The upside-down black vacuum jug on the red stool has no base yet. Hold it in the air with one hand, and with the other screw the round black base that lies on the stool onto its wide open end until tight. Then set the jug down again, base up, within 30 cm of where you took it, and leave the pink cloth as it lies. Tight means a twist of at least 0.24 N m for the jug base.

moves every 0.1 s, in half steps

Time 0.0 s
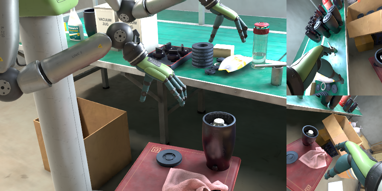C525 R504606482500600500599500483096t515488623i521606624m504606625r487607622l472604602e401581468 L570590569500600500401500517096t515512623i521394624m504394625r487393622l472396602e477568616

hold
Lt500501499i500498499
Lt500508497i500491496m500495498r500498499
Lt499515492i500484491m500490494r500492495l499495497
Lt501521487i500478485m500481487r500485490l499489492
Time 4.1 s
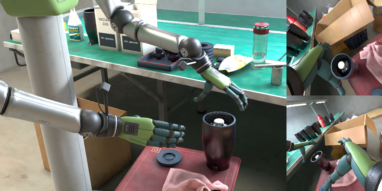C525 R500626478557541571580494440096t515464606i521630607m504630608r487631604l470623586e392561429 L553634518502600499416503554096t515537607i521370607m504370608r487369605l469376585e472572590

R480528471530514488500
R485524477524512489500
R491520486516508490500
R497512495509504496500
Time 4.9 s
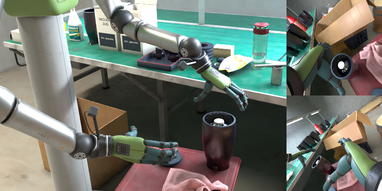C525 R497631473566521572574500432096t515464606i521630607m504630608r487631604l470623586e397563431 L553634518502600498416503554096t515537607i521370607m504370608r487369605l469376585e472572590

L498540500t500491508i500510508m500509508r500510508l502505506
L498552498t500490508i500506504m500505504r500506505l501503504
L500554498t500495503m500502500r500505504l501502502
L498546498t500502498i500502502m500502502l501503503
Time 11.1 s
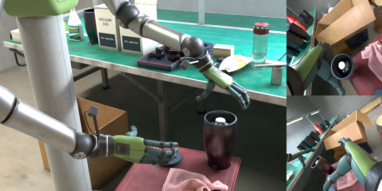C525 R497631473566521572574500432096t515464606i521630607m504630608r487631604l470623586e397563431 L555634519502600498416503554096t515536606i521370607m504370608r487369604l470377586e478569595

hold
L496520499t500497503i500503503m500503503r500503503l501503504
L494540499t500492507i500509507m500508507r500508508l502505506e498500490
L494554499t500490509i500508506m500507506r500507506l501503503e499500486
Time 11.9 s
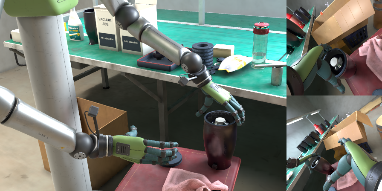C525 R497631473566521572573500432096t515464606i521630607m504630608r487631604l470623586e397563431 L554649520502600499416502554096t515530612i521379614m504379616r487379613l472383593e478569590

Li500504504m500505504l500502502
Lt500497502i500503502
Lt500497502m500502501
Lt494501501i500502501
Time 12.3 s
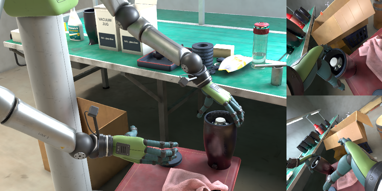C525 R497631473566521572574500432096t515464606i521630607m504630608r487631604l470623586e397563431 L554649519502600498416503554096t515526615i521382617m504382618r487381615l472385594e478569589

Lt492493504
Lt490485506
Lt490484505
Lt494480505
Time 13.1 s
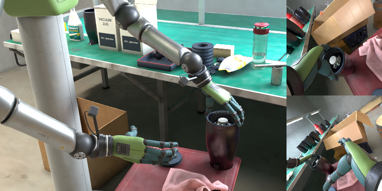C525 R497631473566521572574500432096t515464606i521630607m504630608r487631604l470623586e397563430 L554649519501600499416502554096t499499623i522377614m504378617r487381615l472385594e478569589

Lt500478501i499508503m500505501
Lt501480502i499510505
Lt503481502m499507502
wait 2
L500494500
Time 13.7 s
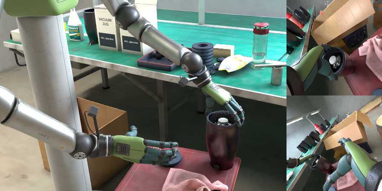C525 R497631473566521572574500432096t515464606i521630607m504630608r487631604l470623586e397563430 L554649519501600499416502554096t498498623i522377614m504378616r487381614l472385594e478569589

L500488500
L502482500
L500482500
L500486498
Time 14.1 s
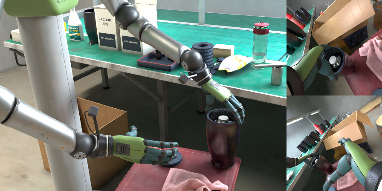C525 R497631473566521572574500432096t515464606i521630607m504630608r487631604l470623586e397563431 L554646519502600499416502554096t499498623i522377614m504378616r487381614l472385594e478569591

hold
hold
L500496500
hold
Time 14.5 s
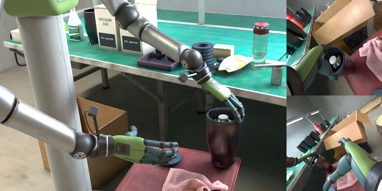C525 R497631473566521572574500432096t515464606i521630607m504630608r487631604l470623586e397563430 L554645519502600499416502554096t499498623i522377614m504378616r487381614l472385594e478569591

hold
L500494500
L498488500
L496478499
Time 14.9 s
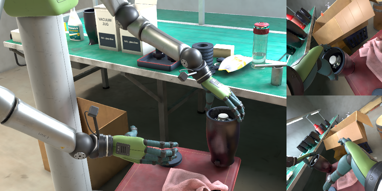C525 R497631473566521572574500432096t515464606i521630607m504630608r487631604l470623586e397563431 L554644519502600499416502554096t499498623i522377614m504378616r487381614l472385594e477570592

L493472495
L490462492
L482458490
L472458483
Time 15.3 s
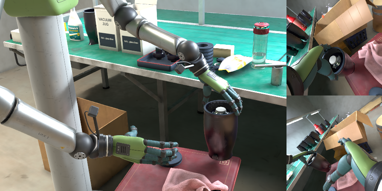C525 R497631473566521572574500432096t515464606i521630607m504630608r487631604l470623586e397563430 L550636517502600499416503554096t499498623i522377614m504378616r487381614l472385594e476571595

L460462476
L448468468
L441474463
L433478461
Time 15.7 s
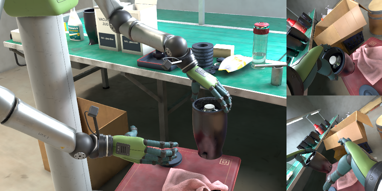C525 R497631473566521572574500432096t515464606i521630607m504630608r487631604l470623586e397563431 L539630510502600499416503554096t499498623i522377614m504378616r487381614l472385594e471574595

L430480457
L430482457e470512484
L430480455e472512483
L432480459
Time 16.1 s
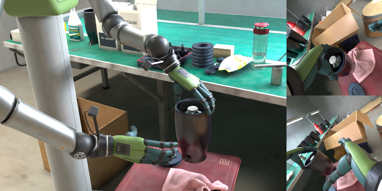C525 R497631473566521572574500432096t515464606i521630607m504630608r487631604l470623586e397563431 L523626501502600498416503554096t499498623i522377614m504378616r487381614l472385594e464577591

L435484462
L444486467
L457488472
L472490481
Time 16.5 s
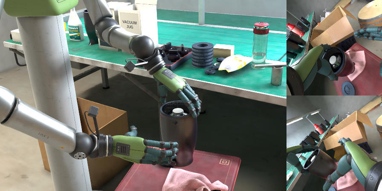C525 R497631473566521572574500432096t515464606i521630607m504630608r487631604l470623586e397563431 L512624494502600499416502554096t499498623i522377614m504378616r487381614l472385594e457579587

L482492490
L491496496
hold
hold
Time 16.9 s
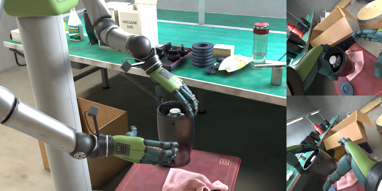C525 R497631473566521572574500432096t515464606i521630607m504630608r487631604l470623586e397563431 L511623493502600499416502554096t499498623i522377614m504378616r487381614l472385594e456579586

R510502518t500503503i500497503m500497503r500497503l501497504
R522506538t500508507i500492507m500492507r500491507l502492508
R534510558t500512510i500488510m500488510r500488510l502489511
R543512569t500511508i500487509m500488509r500488509l501495505
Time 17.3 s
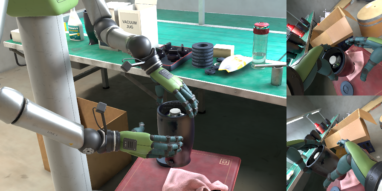C525 R502633482566521572574500432096t515472614i521621615m504621616r487622612l472613596e399567436 L511623493502600499416502554096t499498623i522377614m504378616r487381614l472385594e456579586

R546508564t500508505i500494504m500490507r500490507l500496503
R541506551t500505503i500494504m500495504r500495503
R530506535t500504502m500497502r500497502
R521502524i500499500m500499500
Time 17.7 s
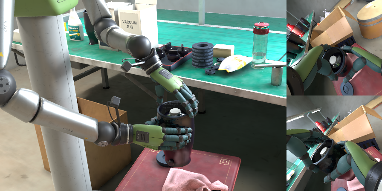C525 R511634492566521572573500432096t515480619i521615619m504615621r487614617l472611597e404573445 L511623493502600499416502554096t499498623i522377614m504378616r487381614l472385594e456579586

R511502512t500504501i500494502m500495501r500495503l500496503
R503500505t501515504i500487504m500491502r500495503
Rt501518505i500486505m500491502
Rt501514504i500487504m500491503
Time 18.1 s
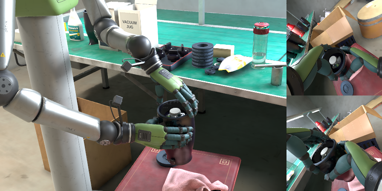C525 R512634493567521572573500432096t516486621i521611620m504611622r487610620l472607600e405574446 L511623494502600499416502554096t498498623i522377614m503378616r487381614l472385594e456579586

Rt500515503i500486505m501490503r500495502l500496503
R501500506t500525504i500481506m501487504
R504500509t500528504i500480506m501487503
R504500509t500530504i500476507m500484504r500495501l500497501
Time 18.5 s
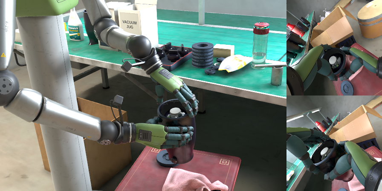C525 R512634493567521572573500432096t516487621i520610621m504610624r487608621l472603603e405574446 L511623494502600499416502554096t497498623i521378615m503378616r487381614l472385594e456579586

Rt499533503m500484503l500497501
hold
Rt498534503m501486502r501495501
hold
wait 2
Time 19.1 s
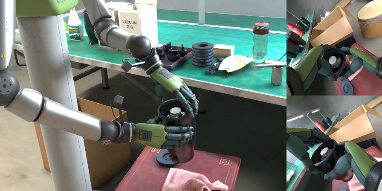C525 R512635493567521572573500432096t516487622i520610622m504609625r488606621l472600604e405574446 L511623494502600499416502554096t496498622i521378615m503378616r487381614l472385594e456579586

L497500496t502490502i500504502m500503501
Lt501500500i499500500m500501500r500501500
Lt499501500i500499499m500499499r500499499l500499499
Rt497533502m500485501r500494502 Lt498501499i500498498m500498498r500498498l500498498
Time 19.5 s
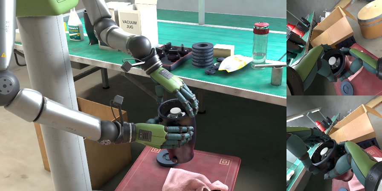C525 R512635494566521572573500432096t516487622i520611622m504610625r488607621l472600604e405574447 L511623493502600499416502554096t494501622i521377614m502377616r486380614l472385594e456579586

Lt501501500i501497498m500497498r500497498l500497497
L500500498t504502500i500496497m500497497r500497498l499496496
Ri500474507r501495501 Lt508516495i500496497m501496496r501494496l499495495
Lt514525490i500499498m501499498r501496496
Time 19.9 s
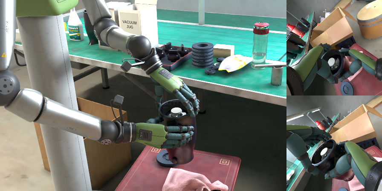C525 R512635494566521572574500432096t514488623i521612622m503611624r487608621l472600604e405574447 L511623493502600498416503554096t499510620i521373611m503373612r487375610l471381590e456579586

Lt514524491i500501500m501500500r501498498
Lt511514494
Rt501532502 Lt507505498m501501501l500499499
Lt504503498i500501500
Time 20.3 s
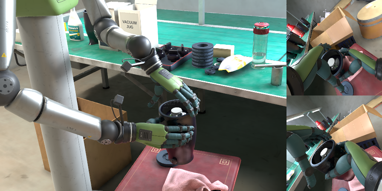C525 R512635494566521572573500432096t513488622i521612622m503611624r487608621l472600604e405574447 L511623493502600499416502554096t513529613i521374611m504374613r487374609l471379588e456579586

L500492500
Rt502531502 L502480500
L506462501
L511442504t501500500
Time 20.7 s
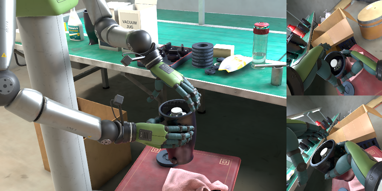C525 R512635494566521572573500432096t514488623i521612622m503610624r487608621l472600604e405574447 L512617493502600498416502554096t514531611i521375611m504374613r487374609l471379588e457579586

L522440518
L534458538e528494527
L543482561500498500500e526494548
L552500575
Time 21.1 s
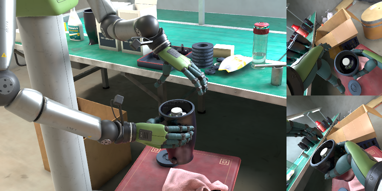C525 R512635494566521572573500432096t514488623i521612622m503610624r487608621l472600604e405574447 L520610503502600498416503553096t515531611i521375611m504374613r487374609l471379588e462577592

L551514577
Rt502531502m501485502r500494502 L542526573500498500500
L523544561
L501566543
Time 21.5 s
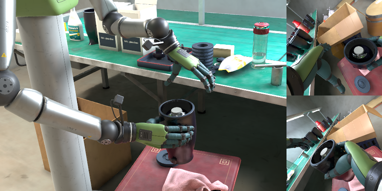C525 R512635494566521572573500432096t515488623i521612622m503610624r487608621l472600604e405574447 L527617518502600498415503553096t515531611i521375611m504374613r487374609l471379588e463577604

L483582528
Ri499472507r501493502 L473594520
L471596516500498500500
L469598517
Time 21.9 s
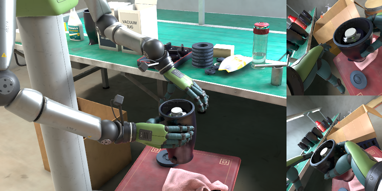C525 R512635494566521572573500432096t516488623i521612622m503610624r487607621l472600604e405574447 L521637522502600499415502552096t515531611i521375611m504374613r487374609l471379588e455579607

L468596515e472508502
L468596515
L471596516
L469596517
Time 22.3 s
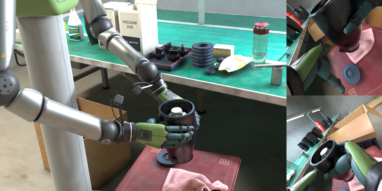C525 R512635494566521572573500432096t516488623i521611622m503610624r487607621l472600604e405574447 L515658525502600499415502552096t515531611i521375611m504374613r487374609l471379588e449581606

L468594515
L472588514500498500500
L476572511
L483548508
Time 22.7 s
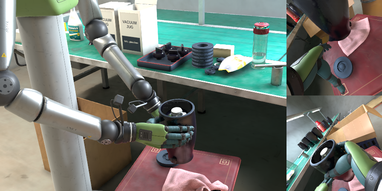C525 R512635494566521572573500432096t516488623i521611622m503610624r487607621l472600604e405574447 L509676528502600499414502551096t515531611i521375611m504374613r487374609l471379588e444583599

L491528506
hold
Rt499531502m501486501r501492502
hold
Rr501490503
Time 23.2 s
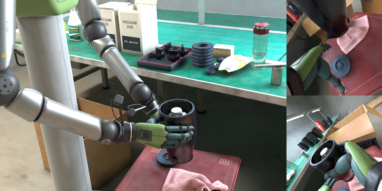C525 R512635494566521572573500432096t515487623i521611622m503610624r487607621l472600604e405574447 L508678529502600498414502551096t515531611i521375611m504374613r487374609l471379588e443583598

L502508502t500496503i500505504m500506504r500506505l501505505
L508524500t500491506i500510508m500512508r500512508l501510510
L512538500t500490507i500511508m500512508r500512508l501511509
L510546498t500492506i500505504m500505504r500506504l501504504e522492450
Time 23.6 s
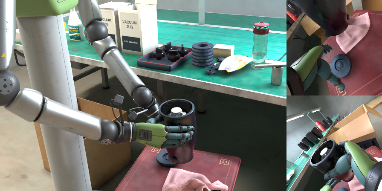C525 R512635494566521572573500432096t515487623i520611622m503610624r487607622l472600604e405574447 L510683529502600499414502551096t515524616i521383618m504384619r488384616l472387596e446582593

L504542499t500495503i500505503m500504502r500503502l500503502e521492455
L500528498t500497502m500502501l500501501e515494466
L498514500t500502498i500505502m500503501e507496484
Lt500506497i500501501m500501501
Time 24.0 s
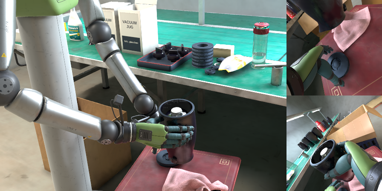C525 R512635494566521572573500432096t515487623i520611622m503610624r487607622l472600604e405574447 L510690529502600498414502551096t515519619i521388621m504388622r488387618l472390598e449581585

L500500500t500499500
Lt500495502i500502501m500501500
Lt500499500i500501500m500499500
Lt500496502i500505503m500505503r500506503l500505504
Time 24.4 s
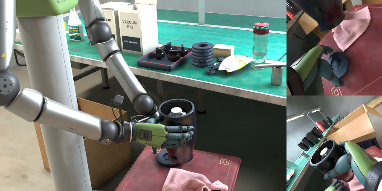C525 R512635494566521572573500432096t515487623i520611622m503610624r487607622l472600604e405574447 L510690529502600499414502551096t515518619i521390622m504389622r488387618l472390598e449581585

Lt500492504i500509504m500510503r500511504l500509506
Lt500491505i500512504m500512503r500511503l500509506
Lt500490504i500514502m500511501r500510501l501509505
Lt500492502i500505500m500511500r500511500l501508504
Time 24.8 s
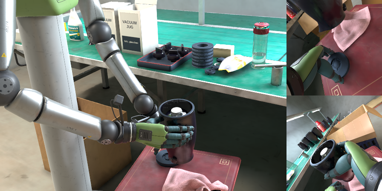C525 R512635494566521572573500432096t515487623i520611622m503610624r487607622l472600604e405574447 L510689529502600498414503551096t515512623i521402627m504400625r488399622l472400605e449581585

Rt498531502m501487501 Lt500495501i500497499m500501500r500504500l500502501
Lt501488502i500501501m500499500
Lt501481503i499507502m500501500
L502494500t500484503i499511503m500505501
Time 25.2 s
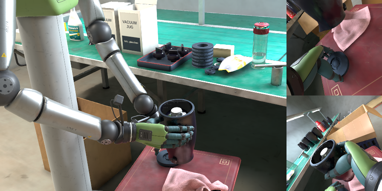C525 R512635494566521572573500432096t515487622i520611622m503610624r487607622l472600604e405574447 L510690529502600499414502551092t515507624i521399626m504400625r488403622l472403606e449581585

L502484500t500481504i499517502m500512500r500502500l500502501
L502466502500498500500r500506500l500504502
L500440502500496500500i500516501
L500418502500490500500t500477504i500512501m501508500
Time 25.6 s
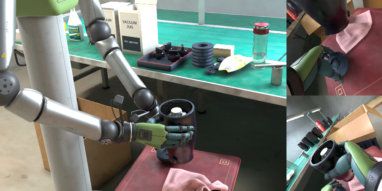C525 R512635494566521572573500432096t515487622i520611622m503610624r487607622l472600604e405574447 L511682529502600499413503550091t515510624i521403626m504404625r488408622l472406608e447582595

L502400502500486500500
L504392501500484500500
L504390501500482500500e481500539
L505392503500482500500
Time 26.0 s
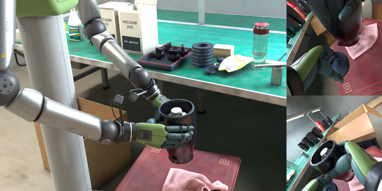C525 R512635494566521572574500432096t515487622i520611622m503610624r487607622l472600604e405574447 L511659529502600499408503539091t515510624i521403626m504403625r488408622l472407608e442583606

L507388503500482500500
L507388503500482500500
L507390503502482500500e509498504
L507388503502480502500e528496507
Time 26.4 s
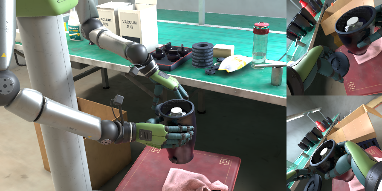C525 R512635494566521572574500432096t515487622i520611622m503610624r487607622l472600604e405574447 L512635529503600499404503527091t515510624i521403626m504403625r488408622l472407608e440582609

L509388502500480502500e540494504
R501498504500502500500 L507390494500482500500e543494491
R500498510498504502500 L511394483500482500500e538496466
R498496521496506503500 L513404465500482500500e533498434
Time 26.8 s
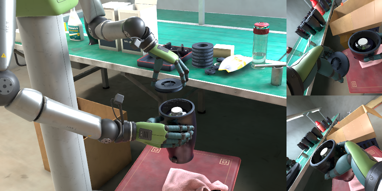C525 R512634495567522571573500431096t515487622i520611622m503610624r487607622l472600604e404575448 L513611528502600499401502514091t515510624i521403626m504403625r488408622l472407608e448581606

R498494529495508503500 L515414442502482500500e534496407
R498494531493510504500 L516422427502482500500e537490394
R499496523495508503500e479512535 L517428423500484500500e552478404
R497498515496506503500e488506521 L513440436500488500500t501478504i499512501e564470432
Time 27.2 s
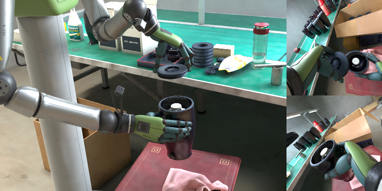C525 R512634501571527565568499427096t515487622i520611622m503610624r487607622l472600604e399578456 L516594514502600500400502501091t515510624i521403626m504403625r488408622l472407608e456579586

R499496506t500530502i499472506m501488501r501489503e496502509 L511458455500492500500e561470461
Re498500500 L505476476500496500500e539480482
L502490489500498500500e517492492
hold
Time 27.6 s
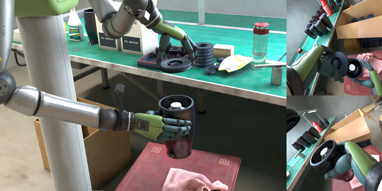C525 R512633502572528564567498426096t515487623i520610622m503610624r487607622l472600604e398578458 L518588508503600500400503496091t515510624i521403625m504403625r488408622l472407608e465575581

hold
L499510496500494500500e502498498
L499520494500486502500e505496493
L498530490500478502500e507494486
